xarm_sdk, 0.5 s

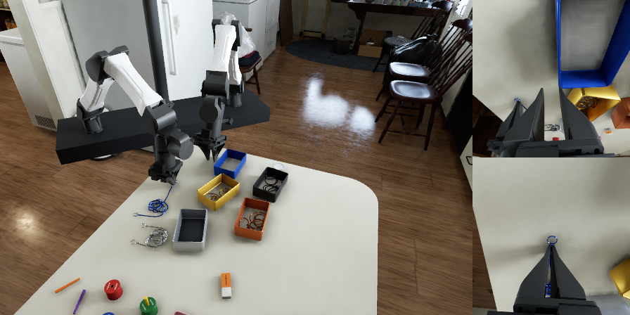R 434 -84 14, 11 -10 -99, 64 77 -1, 2. L 420 61 61, 25 -28 -93, 70 71 -3, 22. Camera 1220 -210 679, -74 33 -59, 40 92 2
right.set_servo_cartesian([434.5, -83.5, 14.2, -179.5, 8.6, 140.4])
right.set_gripper_position(28)
left.set_servo_cartesian([420.2, 60.7, 61.1, -178.1, 22.0, 135.9])
left.set_gripper_position(253)

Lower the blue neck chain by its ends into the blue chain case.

right.set_servo_cartesian([434.2, -84.0, 12.9, -179.4, 8.6, 140.4])
right.set_gripper_position(198)
